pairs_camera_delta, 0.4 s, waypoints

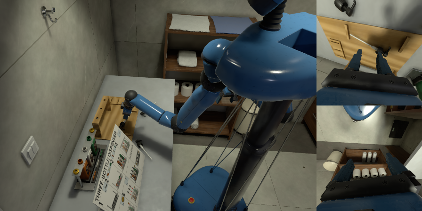R 449 -32 1566, -16 58 80, -97 7 -24, 94. L -205 57 1500, -23 48 84, -19 83 -53, 44. Base. Camera 1979, 2 -74 -67

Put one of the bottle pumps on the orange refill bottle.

R: position x=+0 y=+0 z=+0 | L: position x=+33 y=-8 z=+37 rotation rx=+9.2 ry=-0.9 rz=-32.2 | base forward=+0 left=+0 turn_left=+0.0
